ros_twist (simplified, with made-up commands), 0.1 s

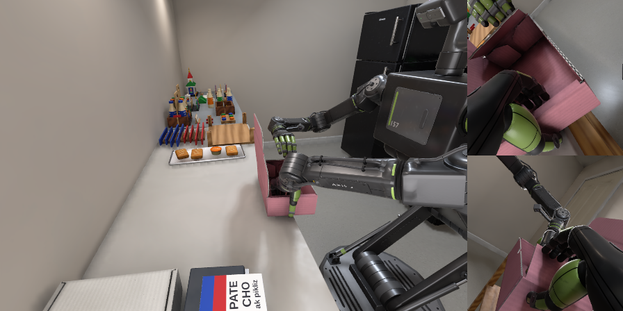R 431 -105 927, 6 72 -70, 6 69 72, 63, tips 15 8 124, 21 85 125, 4 85 125, -12 86 121, -28 88 109. L 490 78 857, 0 -2 -100, 13 99 -2, 51, tips 15 -13 124, 21 -80 125, 4 -79 125, -13 -81 121, -28 -83 109. Base. Camera 687 616 1312, -6 -90 -44, -99 9 -5

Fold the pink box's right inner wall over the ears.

right_twist: {linear: {x: -0.002, y: 0.004, z: -0.036}, angular: {x: -0.54, y: 0.08, z: 0.00}}
right_gripper: {position: 0.057}
right_thumb: {thumb_x: 0.000, thumb_y: 0.000, thumb_z: 0.000}
right_index: {index_x: 0.000, index_y: 0.000, index_z: 0.000}
right_middle: {middle_x: 0.000, middle_y: 0.000, middle_z: 0.000}
right_ring: {ring_x: 0.000, ring_y: 0.000, ring_z: 0.000}
right_little: {little_x: 0.000, little_y: 0.000, little_z: 0.000}
left_twist: {linear: {x: 0.000, y: 0.000, z: 0.000}, angular: {x: 0.00, y: 0.00, z: 0.00}}
left_gripper: {position: 0.051}
left_thumb: {thumb_x: 0.000, thumb_y: 0.000, thumb_z: 0.000}
left_index: {index_x: 0.000, index_y: 0.000, index_z: 0.000}
left_middle: {middle_x: 0.000, middle_y: 0.000, middle_z: 0.000}
left_ring: {ring_x: 0.000, ring_y: 0.000, ring_z: 0.000}
left_little: {little_x: 0.000, little_y: 0.000, little_z: 0.000}
cmd_vel: {linear: {x: 0.000, y: 0.000}, angular: {z: 0.00}}
